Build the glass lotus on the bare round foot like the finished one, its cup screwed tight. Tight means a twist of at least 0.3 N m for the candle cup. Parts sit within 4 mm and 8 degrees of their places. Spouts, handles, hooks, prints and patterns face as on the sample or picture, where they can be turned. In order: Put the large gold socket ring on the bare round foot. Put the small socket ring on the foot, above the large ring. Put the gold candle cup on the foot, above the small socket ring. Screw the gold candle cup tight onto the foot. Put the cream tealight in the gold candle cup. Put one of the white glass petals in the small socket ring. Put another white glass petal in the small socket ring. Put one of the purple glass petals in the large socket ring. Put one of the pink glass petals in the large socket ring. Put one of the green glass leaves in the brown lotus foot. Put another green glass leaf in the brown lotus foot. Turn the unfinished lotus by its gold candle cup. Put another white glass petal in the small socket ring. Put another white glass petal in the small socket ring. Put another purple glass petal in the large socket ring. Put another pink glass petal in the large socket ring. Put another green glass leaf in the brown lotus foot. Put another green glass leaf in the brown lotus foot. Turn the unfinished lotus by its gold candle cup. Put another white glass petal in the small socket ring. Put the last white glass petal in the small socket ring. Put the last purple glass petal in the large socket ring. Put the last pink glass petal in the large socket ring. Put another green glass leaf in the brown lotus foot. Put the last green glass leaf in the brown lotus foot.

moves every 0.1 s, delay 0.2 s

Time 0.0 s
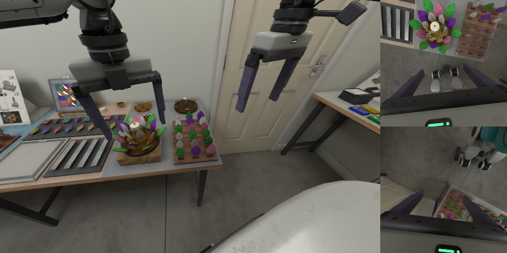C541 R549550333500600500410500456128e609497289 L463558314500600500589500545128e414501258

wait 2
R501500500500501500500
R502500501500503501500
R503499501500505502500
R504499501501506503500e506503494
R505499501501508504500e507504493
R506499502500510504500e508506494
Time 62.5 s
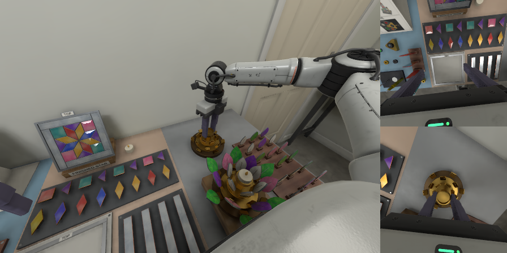C541 R520601354500600500585500553044e586524321 L407567261500600500589500545128e372518198

R500500500500552500500
R500500500500551500500
R500500500500551500500e500496499
R500500500500551500500
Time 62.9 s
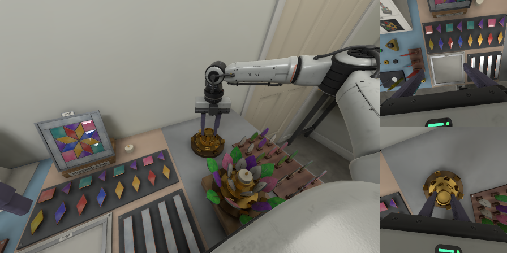C541 R520601354500600500598500478044e586522320 L407567261500600500589500545128e372518198

R500500500500552500500
R500500500500552500500
R500500500500551500500e499495499
R500500500500551500500
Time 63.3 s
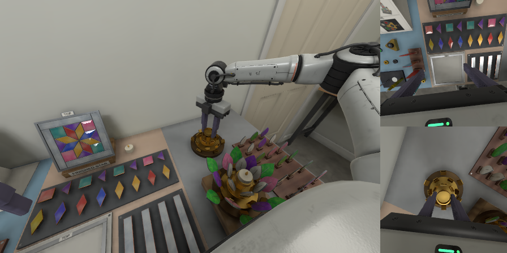C541 R520601354500600500555500416044e586521320 L407567261500600500589500545128e372518198

R500500500500548500500
R500500500500530500500
R500500500500511500500
hold
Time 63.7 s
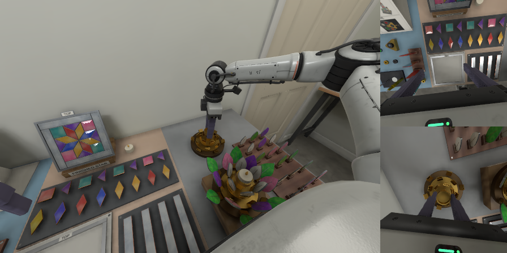C541 R520601354500600500485500401044e586519320 L407566261500600500589500545128e372518198

hold
R500500500500500500510
R500500500500500500508
hold
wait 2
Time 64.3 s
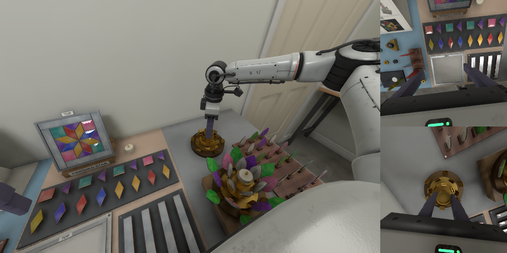C541 R520601354500600500483500402044e586519320 L407566261500600500589500545128e372518198

hold
R500500500500496500500
R500500500500478500500
R500500500500459500500
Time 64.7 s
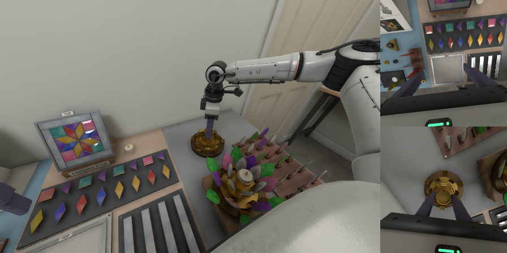C541 R520601354500600500483500401052e586519320 L407566261500600500589500545128e372518198

R500500500500451500500e499501501
R500500500500449500500
R500500500500448500500
R500501499500449500500
